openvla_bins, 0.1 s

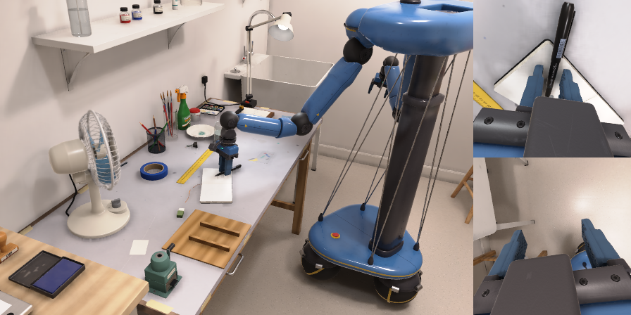R 807 -371 2355, -4 58 82, 94 31 -18, 80. L -49 54 1714, -9 90 43, 63 39 -68, 26. Base. Camera 1660, 2 -87 -48

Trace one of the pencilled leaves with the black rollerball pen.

128 128 128 128 128 128 217 128 128 128 128 128 128 0 128 128 128
